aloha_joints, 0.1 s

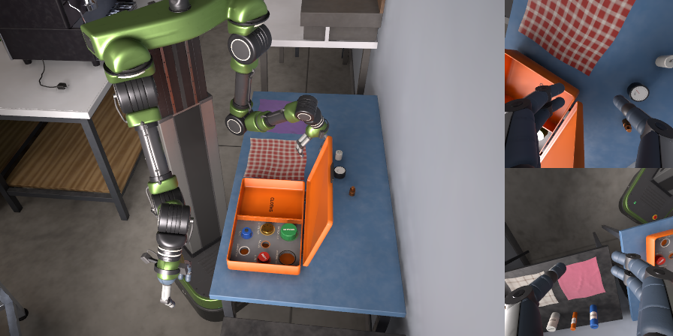R joints 18 27 111 157 103 25, 562 -420 281, 1 0 -100, -57 82 0, 66, tips 0 -42 145, 12 41 147, -12 40 146. L joints 19 -16 142 -27 -105 -142, 299 337 163, -10 -12 -99, 31 94 -15, 71, tips 0 45 145, 12 -43 147, -12 -43 147. Torso joints 673. Base. Camera 1193 -591 1334, -58 41 -70, 61 79 -5
[0.337, -0.283, 2.481, -0.476, -1.841, -2.470, 0.56, 0.000, 0.045, 0.145, 0.012, -0.043, 0.147, -0.012, -0.043, 0.147, 0.312, 0.467, 1.940, 2.734, 1.794, 0.436, 0.52, 0.000, -0.042, 0.145, 0.012, 0.041, 0.147, -0.012, 0.040, 0.146, 0.673, 0.000, 0.000, 0.000]

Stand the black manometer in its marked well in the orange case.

[0.553, -0.232, 2.346, -0.361, -1.608, -2.599, 0.57, 0.000, 0.046, 0.145, 0.012, -0.044, 0.146, -0.012, -0.043, 0.147, 0.311, 0.467, 1.939, 2.733, 1.794, 0.436, 0.52, 0.000, -0.042, 0.145, 0.012, 0.041, 0.147, -0.012, 0.041, 0.146, 0.673, 0.000, 0.000, 0.000]
